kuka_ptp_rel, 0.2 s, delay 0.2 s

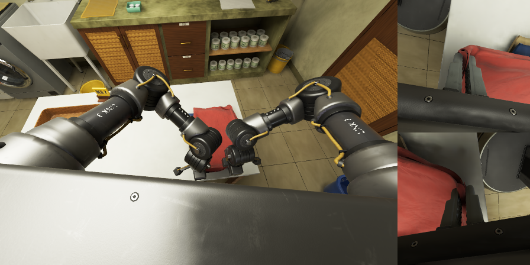R joints 72 12 -120 121 -70 -36 96, 308 -121 103, 5 1 -100, -97 -22 -6, 8. L joints 72 -8 -121 113 -73 -31 135, 279 20 102, 6 0 -100, 97 22 6, 7. Torso joints 909. Base. Head 5 62. Camera 114 6 785, 47 4 -88, 9 -100 0

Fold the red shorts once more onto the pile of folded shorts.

R: PTP_REL {A1 0.35, A2 -0.35, A3 0.09, A4 0.57, A5 -0.48, A6 0.22, A7 1.02}
R: GRIP(4.2)
L: PTP_REL {A1 0.36, A2 -0.03, A3 0.17, A4 0.84, A5 -0.41, A6 0.12, A7 0.86}
L: GRIP(5.9)
